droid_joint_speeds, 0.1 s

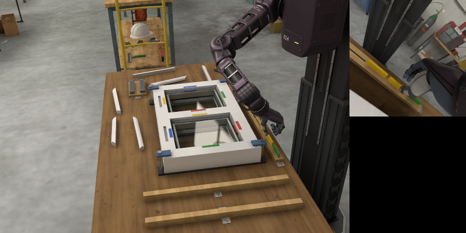R joints 66 -4 -100 79 105 -73 -88, 286 147 903, 0 0 -100, -97 24 0, 19, tips 13 24 104, 20 55 105, 5 55 105, -8 34 55, -18 33 50. Torso joints 768. Base. Camera 992 1083 1675, -29 -80 -52, -93 37 -5

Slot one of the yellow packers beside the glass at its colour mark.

[-0.01, 0.01, 0.02, 0.01, -0.02, -0.02, 0.00, 0.76, 0.000, 0.000, 0.000, 0.000, 0.000, 0.000, 0.000, 0.000, 0.000, 0.000, 0.000, 0.000, 0.000, 0.000, 0.000, -0.001, 0.000, 0.000, 0.00]
